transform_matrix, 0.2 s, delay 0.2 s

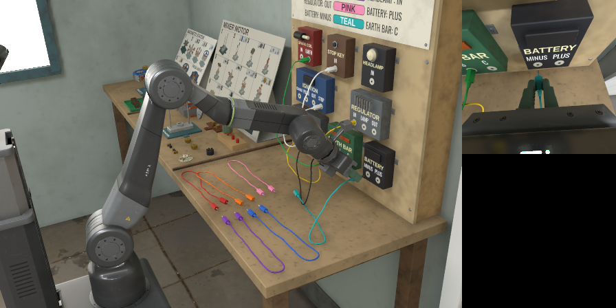R 728 -144 904, 70 0 -71, 0 -100 0, 13. Base. Camera -46 -1096 1541, 36 83 -42, 91 -42 -6
matrix: 0.711 0.003 0.703 0.728 0.002 -1.000 0.002 -0.144 0.703 0.000 -0.711 0.904; gripper: 0.013
base: 0.000 0.000 0.000

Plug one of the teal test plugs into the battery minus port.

matrix: 0.711 0.003 0.703 0.739 0.003 -1.000 0.002 -0.145 0.703 0.000 -0.711 0.904; gripper: 0.000
